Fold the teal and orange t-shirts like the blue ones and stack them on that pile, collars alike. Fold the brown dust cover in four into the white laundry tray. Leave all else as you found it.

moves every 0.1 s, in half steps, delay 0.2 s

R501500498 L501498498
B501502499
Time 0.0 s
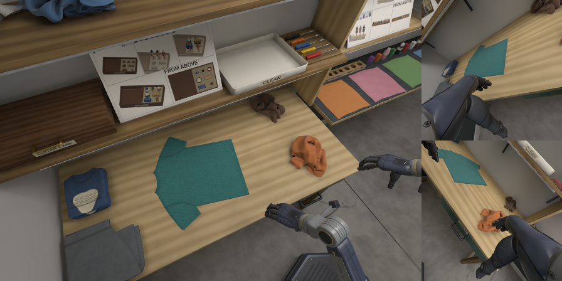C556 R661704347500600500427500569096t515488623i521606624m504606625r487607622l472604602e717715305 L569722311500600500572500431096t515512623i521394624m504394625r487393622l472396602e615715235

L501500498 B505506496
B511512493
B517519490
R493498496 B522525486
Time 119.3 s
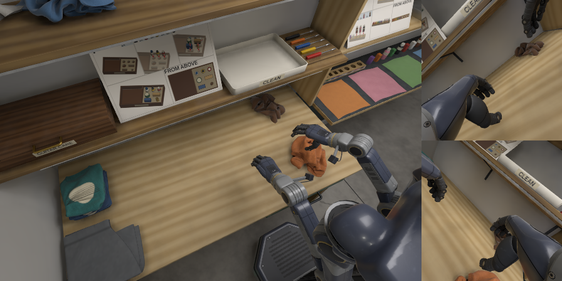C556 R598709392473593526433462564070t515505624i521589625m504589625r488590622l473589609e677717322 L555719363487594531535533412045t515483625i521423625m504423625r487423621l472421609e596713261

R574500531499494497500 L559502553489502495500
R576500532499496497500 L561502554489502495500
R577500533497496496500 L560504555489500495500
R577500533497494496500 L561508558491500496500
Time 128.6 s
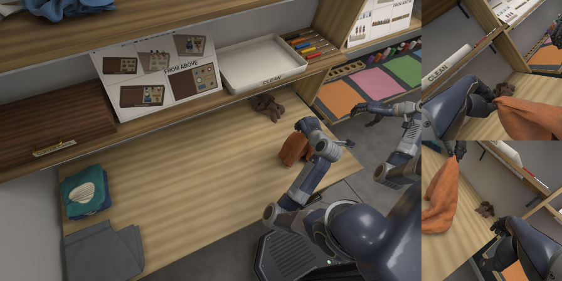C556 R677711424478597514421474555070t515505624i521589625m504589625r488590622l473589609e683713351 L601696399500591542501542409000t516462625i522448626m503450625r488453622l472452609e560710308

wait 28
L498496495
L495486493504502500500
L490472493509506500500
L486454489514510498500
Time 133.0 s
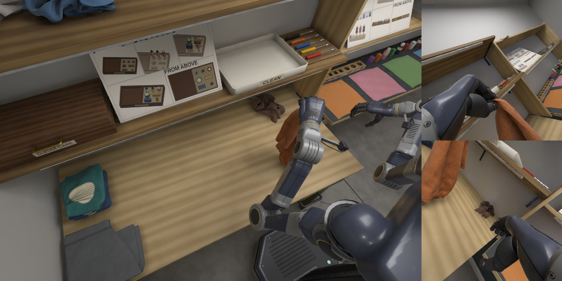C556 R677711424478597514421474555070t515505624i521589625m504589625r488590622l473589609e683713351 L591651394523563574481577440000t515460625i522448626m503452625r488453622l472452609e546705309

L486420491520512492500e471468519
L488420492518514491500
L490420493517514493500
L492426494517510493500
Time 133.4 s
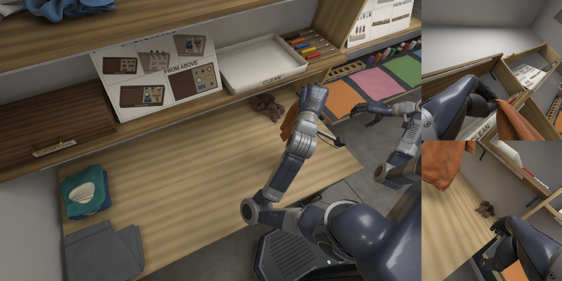C556 R677711424478597515421474555070t515505624i521589625m504589625r488590622l473589609e683713351 L589633393534550579481586454000t515460625i522448626m503452625r488453622l472452609e538698313

L492434494517510493500
L496448494513508495500
L495462496509506495500
L499480497
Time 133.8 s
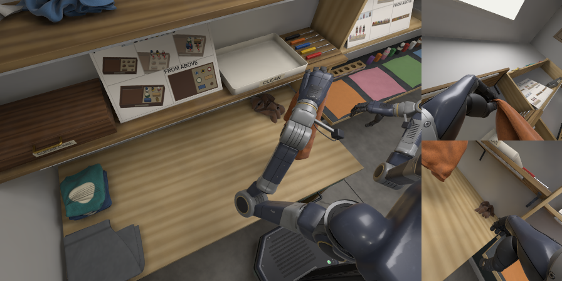C556 R677711424478597515421474555070t515505624i521589625m504589625r488590622l473589609e683713351 L587617392544538581482592466000t515460625i523448626m503452625r488453622l472452609e533690318

hold
hold
hold
hold
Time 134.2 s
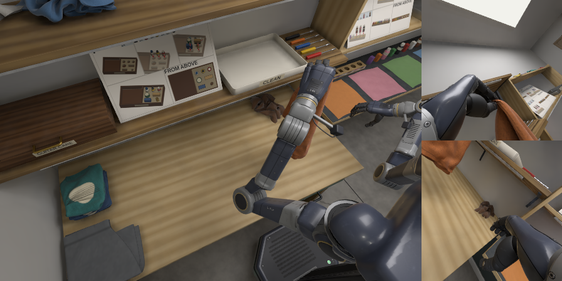C556 R677711424478597514421474555070t515505624i521589625m504589625r488590622l473589609e683713351 L587611392547534581483594470000t515460625i523448626m503452625r488453622l472452609e532688320

hold
L500500496
hold
hold
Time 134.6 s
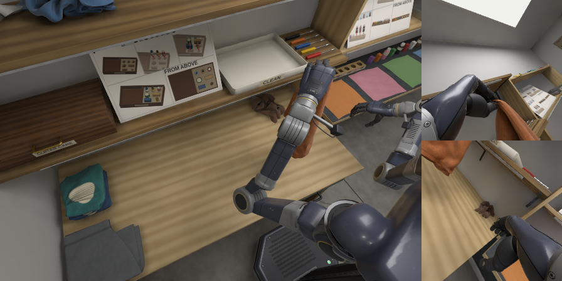C556 R677711424478597514421474555070t515505624i521589625m504589625r488590622l473589609e683713351 L587612392547534582483594470000t515460625i523448626m503452625r488453622l472452609e532688320

hold
hold
hold
hold
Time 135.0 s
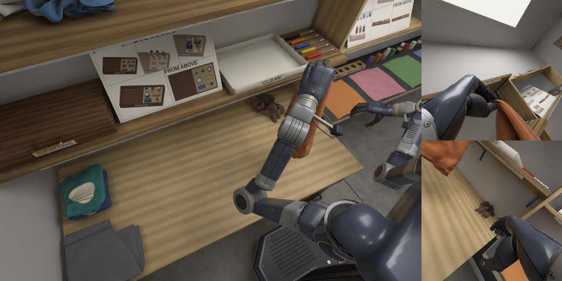C556 R677711424478597514421474555070t515505624i521589625m504589625r488590622l473589609e683713351 L587612392547534582483594470000t515460625i523448626m503452625r488453622l472452609e532688319

hold
hold
hold
hold
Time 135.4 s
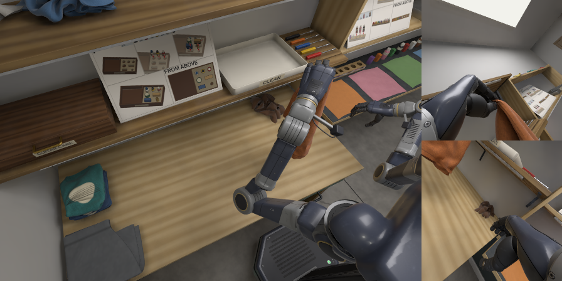C556 R677711424478597514421474555070t515505624i521589625m504589625r488590622l473589609e683713351 L587612392547534582483594470000t515460625i523448626m503452625r488453622l472452609e532688319

hold
hold
hold
hold
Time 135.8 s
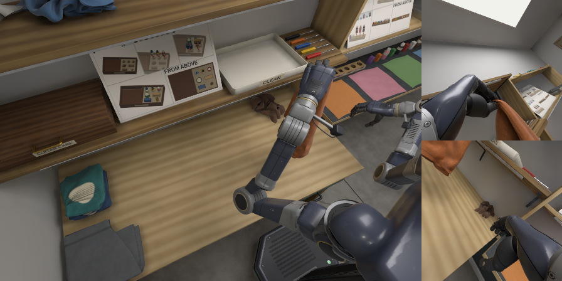C556 R677711424478597514421474555070t515505624i521589625m504589625r488590622l473589609e683713351 L587612392547534582483594470000t515460625i523448626m503452625r488453622l472452609e532688319

R496500498502498501500 L500498496499502502500
R492500498502496505500 L500498496498504504500
R486500498505492509500 L499498497496506505500
R481502498506488512500 L498500499493508505500
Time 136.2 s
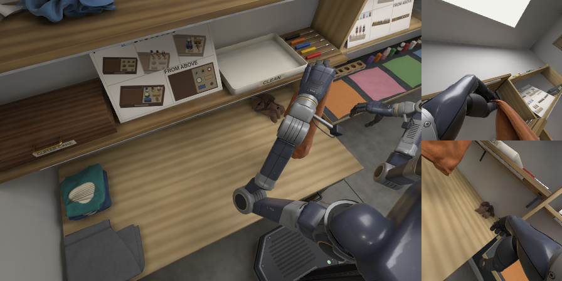C556 R677711424477596515420473554070t515505624i521589625m504589625r488590622l473589609e683713351 L587612392547535581482594470000t515460625i523448626m503452625r488453622l472452609e532688320

R479502499506486514500 L498500499492508507500
R477502498506484514500 L498498499494510508500
R477504498506484514500 L499498497491512509500
R475504497506484516500 L499498497491510509500
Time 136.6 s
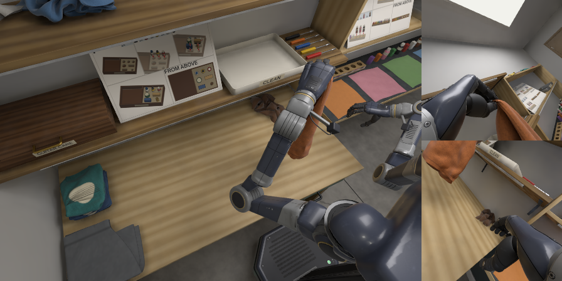C556 R672712425467593516419463545070t515505624i521589625m504589625r488590622l473589609e683713351 L587612392550542576475591466000t515460625i523448626m503452625r488453622l472452609e529684320

R476504495506484516500 L501498498492510507500
R476504495508484515500 L501498498492510507500
R474502494508484515500 L501498498491510509500
R474502494506484516500 L498500499491512509500
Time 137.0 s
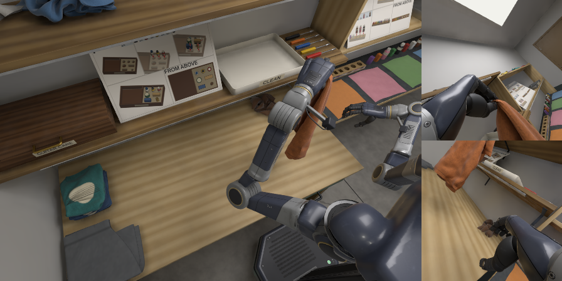C556 R666713424455588515419452533070t515505624i521589625m504589625r488590622l473589609e682713351 L587612392553549569467587463000t515460625i523448626m503452625r488453622l472452609e526679322

R474504494506484516500 L498500499492512507500e490472506
R474504494506484514500 L501498498492510507500
R474504494506484514500 L501498498491510509500
R475504492506484516500 L499498497491510509500
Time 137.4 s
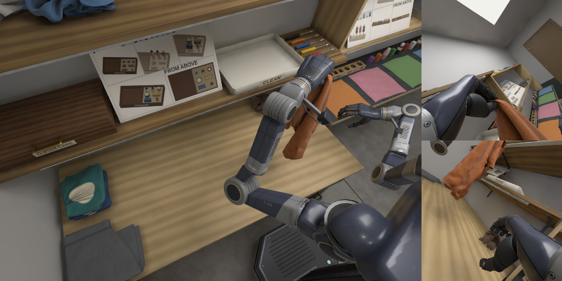C556 R661713423444582514421442522070t515505624i521589625m504589625r488590622l473589609e681714351 L587613392555556562459583461000t515460625i523448626m503452625r488453622l472452609e524673323

R473504491503484517500 L501498498492510507500
R473504491501484516500 L501500498492512507500
R473504491499484515500 L500500500493512510500
R471504491498484517500 L498498499491510509500
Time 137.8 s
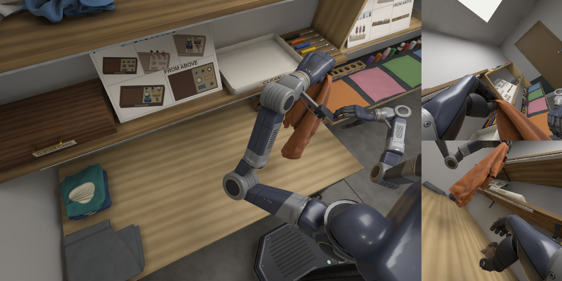C556 R653714422432573508428431509070t515505624i521589625m504589625r488590622l473589609e680713351 L587613392556564552450576459000t515460625i523448626m503452625r488453622l472452609e523668325

R469504490500484518500 L501498498492510507500
R471506491501484516500 L501498498492510507500
R471506491501484516500 L501500498491510509500
R469504490501484516500 L501498498491510509500
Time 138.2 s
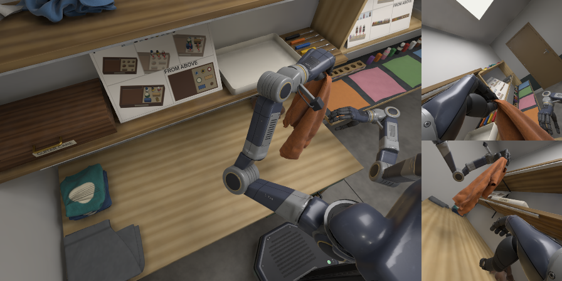C556 R647715420423563498436423501070t515505624i521589625m504589625r488590622l473589609e679713353 L587613393556571543442570459000t515460625i523448626m503452625r488453622l472452609e523663328

R470504488499486515500 L500498500494510508500
R474504490500486513500 L500500500495508506500
R480502490500490509500 L502500496496508505500
R486502491499494506500 L500498496496506505500
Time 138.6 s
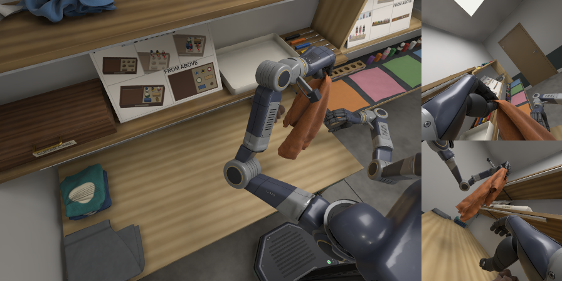C556 R640716418416554489447416494070t515505624i521589625m504589625r488590622l473589609e678712355 L587614393554577535435564460000t515460625i523448626m503452625r488453622l472452609e523657331

R494500495500496504500
hold
hold
hold
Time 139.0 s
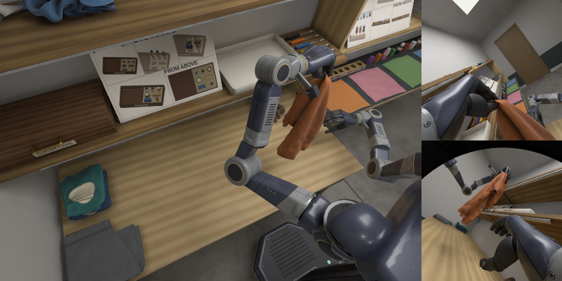C556 R638716417415550485451413491070t515505624i521589625m504589625r488590622l473589609e677712357 L587614393553579531432561460000t515460625i522448626m503452625r488453622l472452609e524655332

hold
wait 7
L502516496
L501534494
L500552491e494544480
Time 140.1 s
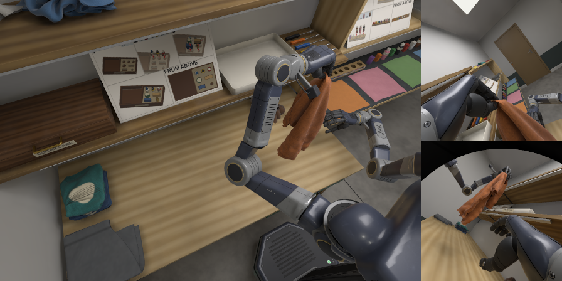C556 R638716417415550485451413491070t515505624i521589625m504589625r488590622l473589609e677711357 L587614393553579531432561460000t515460625i523448626m503452625r488453622l472452609e524655332

L501566489
L501578489
L499584488
L496584489
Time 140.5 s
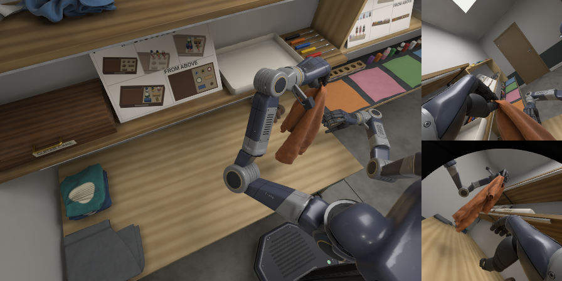C556 R638716417415550485451413491070t515505624i521589625m504589625r488590622l473589609e677712357 L587625391553579531432562460000t515460625i523448626m503452625r488453622l472452609e523664328

L491582491499500502500
L482580487e506554459
L470578483498500504500
L459576478498500504500
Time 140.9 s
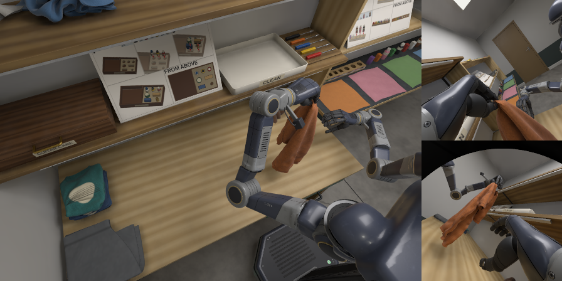C556 R638716417415550485451413491070t515505624i521589625m504589625r488590622l473589609e677712357 L586643390553579531432561460000t515460625i523448626m503452625r488453622l472452609e526680321

L452574475496500503500
L447572472496500503500
L445570471497502505500
L445568471497500505500
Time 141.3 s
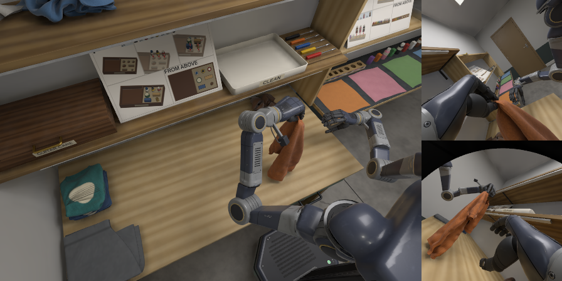C556 R638716417415550485451413491070t515505624i521589625m504589625r488590622l473589609e677712357 L579659387552580531431560459000t515460625i523448626m503452625r488453622l472452609e528691310

L447566472497498505500e510524456
L447564472497498505500e508520460
L447564472496498505500e510518465
L445562471496496505500e509516467
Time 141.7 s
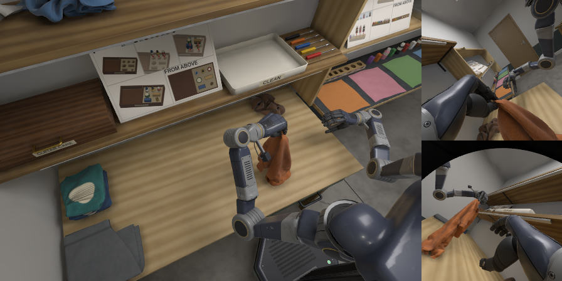C556 R637716417415550485451413491070t515505624i521589625m504589625r488590622l473589609e677712357 L567675381549582529430557458000t514460625i523448626m503452625r488453622l472452609e531699300

L443560471497496507500
L441560470497496507500
L440558471496496505500
L440556471496496505500
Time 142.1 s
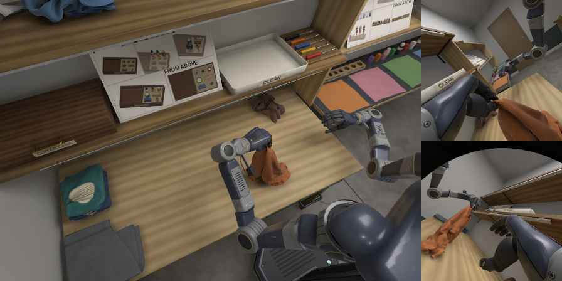C556 R637716417415550485451413491070t515505624i521589625m504589625r488590622l473589609e677712357 L553691374545584529429553455000t514460625i523448626m503452625r488453622l472452609e534703292

L440556469497496507500
L440558469497496507500
L440556469497496505500
L440554469496494505500
